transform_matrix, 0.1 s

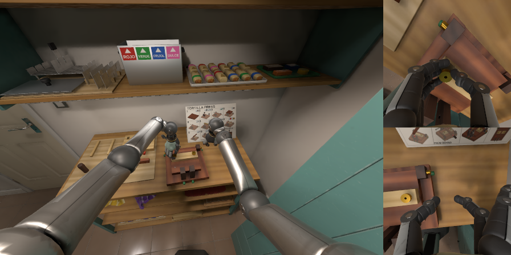R 700 -133 173, 30 -4 -95, 14 -99 8, 27, tips 0 -23 145, 23 101 130, 0 22 147, -23 101 131. L 669 119 109, 1 2 -100, 72 -69 -1, 17, tips 0 15 144, 23 -4 142, 0 -19 147, -23 -15 146. Base. Head 0 41. Camera 142 -1 811, 75 0 -66, 0 -100 0
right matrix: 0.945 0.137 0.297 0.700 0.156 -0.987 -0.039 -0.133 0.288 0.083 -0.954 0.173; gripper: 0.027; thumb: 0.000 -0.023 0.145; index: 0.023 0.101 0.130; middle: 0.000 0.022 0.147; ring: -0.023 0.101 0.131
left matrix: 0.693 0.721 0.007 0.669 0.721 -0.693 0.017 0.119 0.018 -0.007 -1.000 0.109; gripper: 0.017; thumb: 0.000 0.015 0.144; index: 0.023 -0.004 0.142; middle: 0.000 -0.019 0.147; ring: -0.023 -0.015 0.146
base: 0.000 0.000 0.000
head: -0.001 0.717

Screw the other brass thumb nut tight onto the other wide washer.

right matrix: 0.945 0.137 0.297 0.700 0.156 -0.987 -0.040 -0.133 0.288 0.084 -0.954 0.173; thumb: 0.000 -0.024 0.145; index: 0.023 0.103 0.129; ring: -0.023 0.103 0.128
left matrix: 0.686 0.728 0.010 0.669 0.728 -0.686 0.017 0.122 0.019 -0.005 -1.000 0.109; thumb: 0.000 0.016 0.144; index: 0.023 -0.003 0.142; middle: 0.000 -0.020 0.147; ring: -0.023 -0.016 0.146
